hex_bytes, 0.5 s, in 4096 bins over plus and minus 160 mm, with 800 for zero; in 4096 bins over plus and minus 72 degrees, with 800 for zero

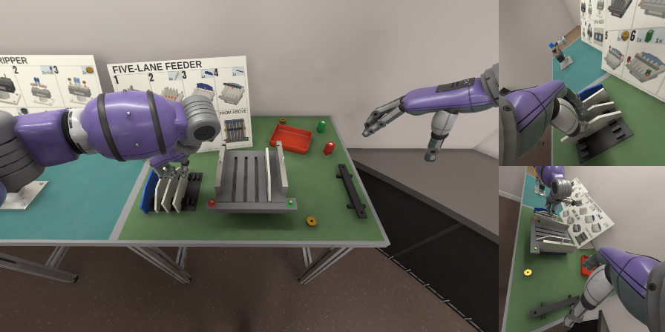R 303 267 288, 0 100 0, -76 0 65, 96, tips 15 -12 123, 21 106 124, 4 106 125, -13 107 122. L -200 420 326, 0 100 1, 100 0 0, 11, tips 15 -34 124, 24 -59 125, 6 -60 125, -10 -40 66. Base. Head 0 50. Camera 503, 0 76 64, 100 0 0

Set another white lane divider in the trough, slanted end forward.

8008008008008008000008008008008008008008008008008008008007F680E939800800800E34800800800800800800800800800800800800800800800800800
